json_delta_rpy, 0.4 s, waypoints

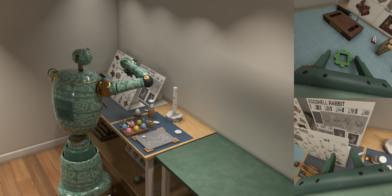R 486 -253 312, 61 -1 -79, -2 -100 -1, 46. L 685 380 20, 79 6 -60, 9 -100 3, 74. Base. Camera -1782 -1604 1368, 79 43 -43, 48 -88 0

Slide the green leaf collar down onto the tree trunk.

{"right": {"position": {"x": 0.0, "y": -0.1, "z": -0.1}}, "left": {"position": {"x": 0.3, "y": 0.4, "z": -0.6}, "rotation": {"roll": 0.0, "pitch": 0.0, "yaw": 0.5}, "grip": 0.31}}
